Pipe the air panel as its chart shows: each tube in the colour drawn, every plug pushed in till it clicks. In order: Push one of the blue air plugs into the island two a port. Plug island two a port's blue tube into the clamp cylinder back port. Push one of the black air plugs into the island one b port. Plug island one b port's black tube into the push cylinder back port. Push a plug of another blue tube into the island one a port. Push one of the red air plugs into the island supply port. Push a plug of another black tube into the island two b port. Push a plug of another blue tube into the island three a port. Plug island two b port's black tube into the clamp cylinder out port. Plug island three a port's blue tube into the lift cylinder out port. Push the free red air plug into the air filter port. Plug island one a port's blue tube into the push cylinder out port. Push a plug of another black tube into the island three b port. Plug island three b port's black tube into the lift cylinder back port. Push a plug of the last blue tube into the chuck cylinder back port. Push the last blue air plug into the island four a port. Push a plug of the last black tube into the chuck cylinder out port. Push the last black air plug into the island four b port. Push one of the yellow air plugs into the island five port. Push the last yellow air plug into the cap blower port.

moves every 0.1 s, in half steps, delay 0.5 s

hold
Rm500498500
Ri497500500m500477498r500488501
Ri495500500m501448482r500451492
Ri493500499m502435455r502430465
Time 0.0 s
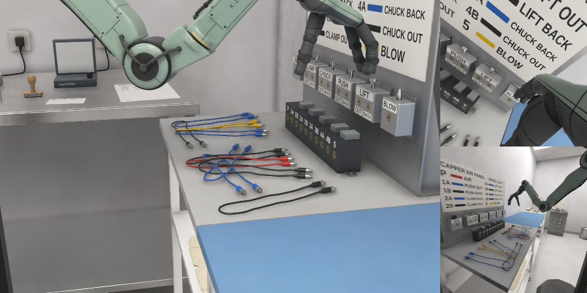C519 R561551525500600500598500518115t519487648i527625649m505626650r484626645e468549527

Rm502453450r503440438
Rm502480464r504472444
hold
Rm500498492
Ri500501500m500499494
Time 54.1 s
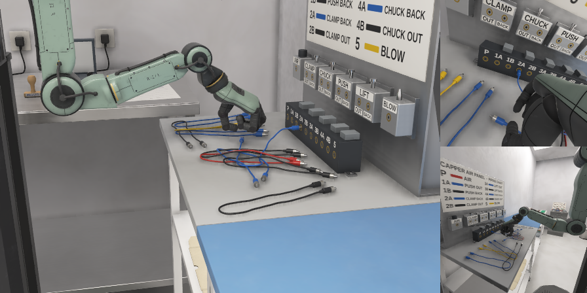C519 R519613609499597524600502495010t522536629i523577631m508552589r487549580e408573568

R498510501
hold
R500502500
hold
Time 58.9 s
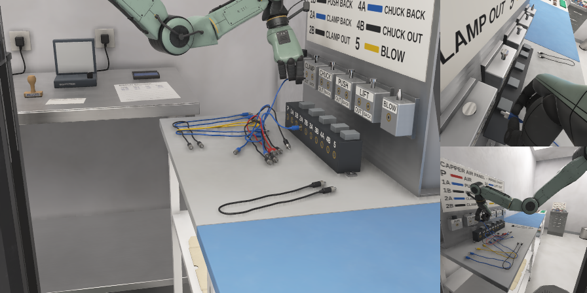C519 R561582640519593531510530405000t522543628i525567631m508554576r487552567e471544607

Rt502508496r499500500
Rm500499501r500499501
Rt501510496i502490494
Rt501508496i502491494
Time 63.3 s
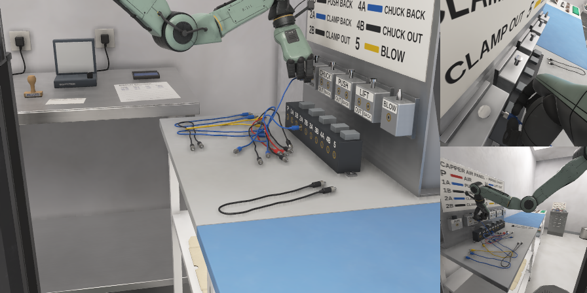C519 R565581641516593533521530407000t524542628i525568630m508554575r486552567e474541607

hold
Rt503522487i505478486
hold
hold
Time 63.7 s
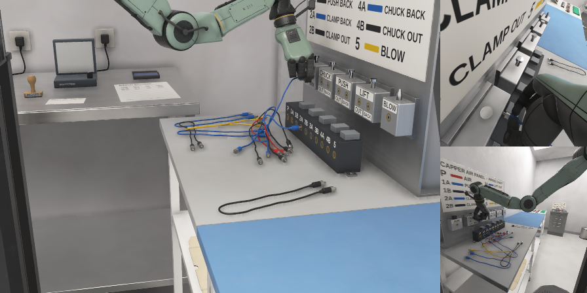C519 R566581641516593533521530407000t523542628i524568631m508554575r486552567e475541607

hold
hold
hold
hold
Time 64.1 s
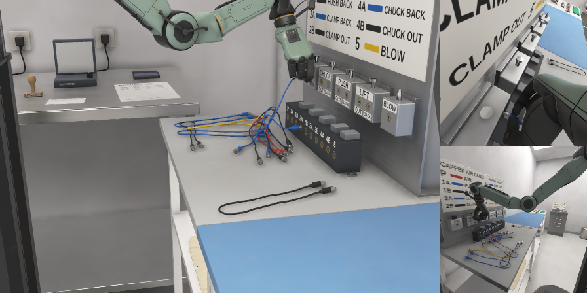C519 R566581641516593533521530407000t523542629i524568631m508554575r486552567e475541607

R504500502
R510500502
R513498503
R515498503
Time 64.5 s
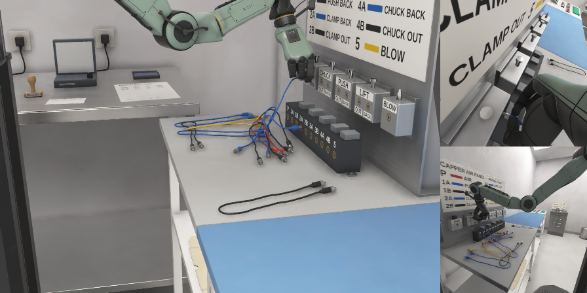C519 R566581641516593533521530407000t523542629i524567631m508554575r486552567e475541607

R515498503
R515496503i505477483
R518498503
R521498504
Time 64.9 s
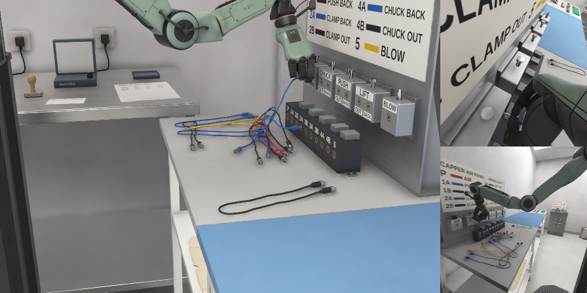C519 R566581641516593533521530407000t523542629i524568631m508554575r486552567e475540607

R519498505
hold
hold
hold
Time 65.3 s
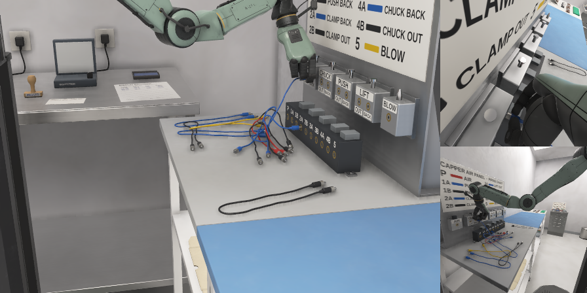C519 R567581641515593533521530407000t521544628i524568632m508554575r486552567e476539608

R507498502
R503498500t503516492i503482489
R502498499t501506498i501493497
Rt499500500i499500500
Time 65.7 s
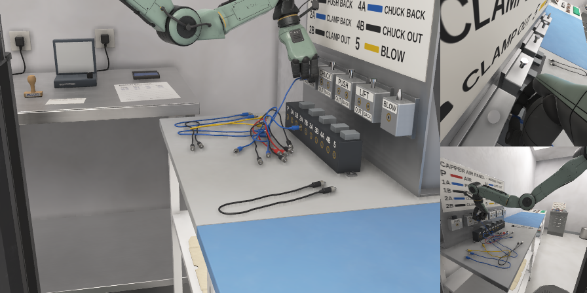C519 R568581641516593533520530407000t521544628i525568632m508554575r486552567e477538608

R503498500t500499500i500501500
Rt500499499
Rt500498499i500501499
Rt500497500i499503500
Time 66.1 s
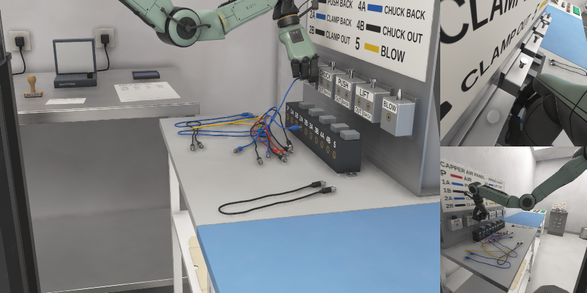C519 R568581641516593533520530407000t521544628i525568632m508554575r486552567e476539608

Rt501494500i499509499m500499504r500499504
Rt501495501i499507499m500498508r500497507
Rt501497501i499504499m500498509r500497508
Ri500500499m500499508r500498508
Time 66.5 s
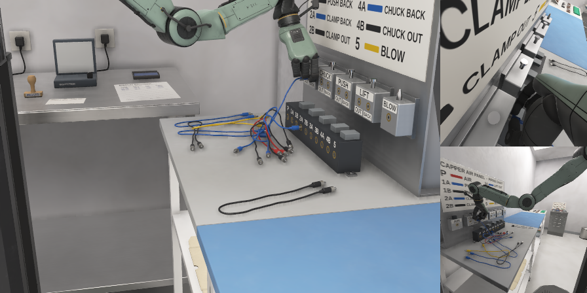C519 R569581641516593533521530407000t521543628i525569632m508554575r486552567e477538608

Ri500499500m500501506
Rm499501504r500500504
Rm499501503
hold
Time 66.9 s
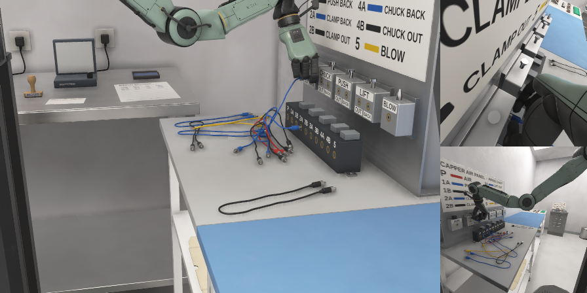C519 R569581641516593533521530407008t521537628i524577631m508552581r487549572e477538608

Rm500500501
hold
hold
hold
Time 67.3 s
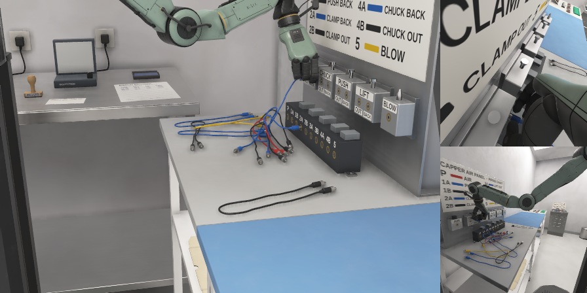C519 R569581641516593533521530407008t522537629i524576631m508552588r487548579e477538608

hold
hold
hold
hold
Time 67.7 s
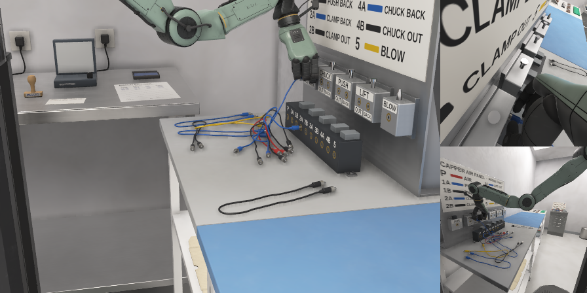C519 R569581641516593533521530407008t522537629i524576631m508552589r487548579e477538608

hold
hold
hold
hold
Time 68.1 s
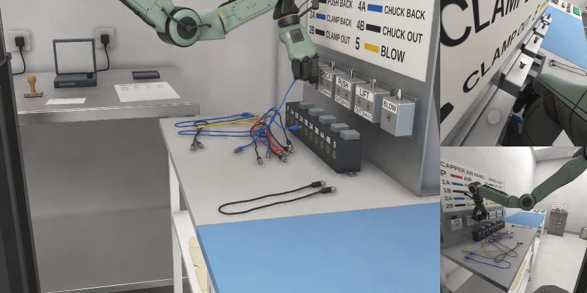C519 R569581641516593533521530407008t522537629i524576631m508552589r487548579e477538608

hold
hold
hold
hold
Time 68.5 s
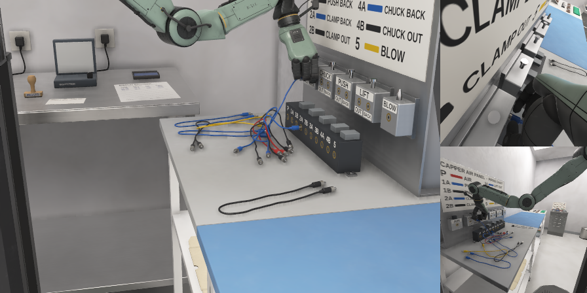C519 R569581641516593533521530407008t522537629i524576631m508552589r487548579e477538608

hold
hold
hold
hold
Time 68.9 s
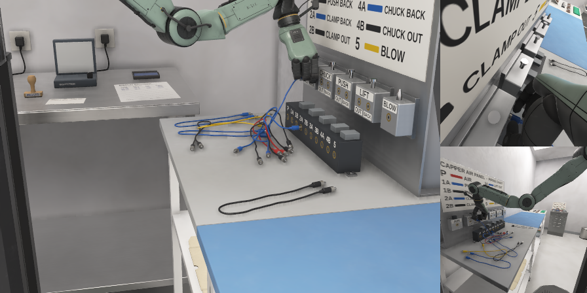C519 R569581641516593533521530407008t522537629i524576631m508552589r487548579e477538608

hold
hold
hold
hold
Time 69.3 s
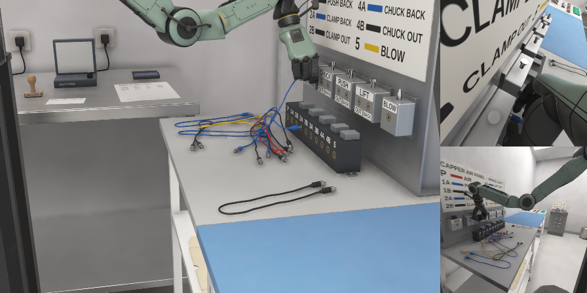C519 R569581641516593533521530407008t522537629i524576631m508552589r487548579e477538608

hold
hold
hold
hold
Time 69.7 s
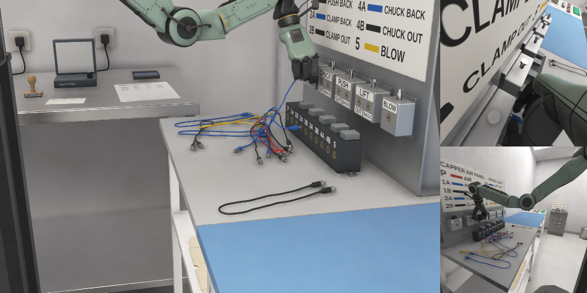C519 R569581641516593533521530407008t522537629i524576631m508552589r487548579e477538608

hold
hold
hold
hold
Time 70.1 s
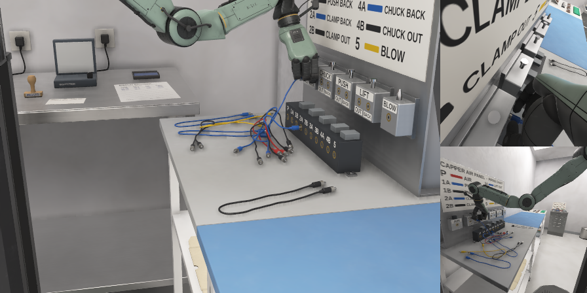C519 R569581641516593533521530407008t522537629i524576631m508552589r487548579e477538608

hold
hold
hold
hold
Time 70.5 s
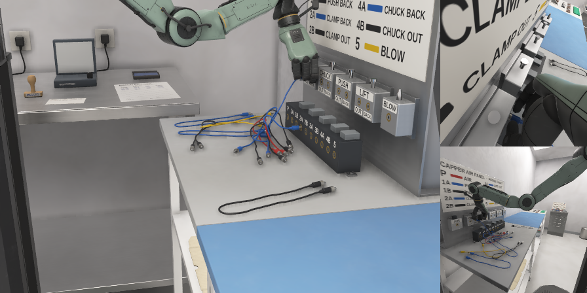C519 R569581641516593533521530407008t522537629i524576631m508552589r487548579e477538608

hold
hold
hold
hold
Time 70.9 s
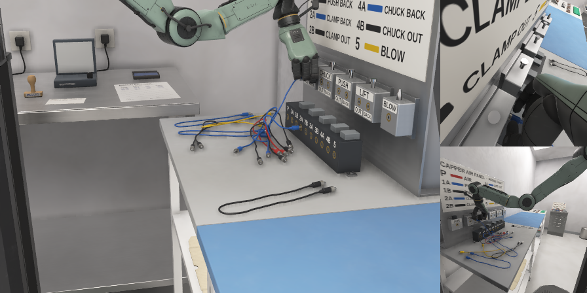C519 R569581641516593533521530407008t522537629i524576631m508552589r487548579e477538608

hold
hold
hold
hold
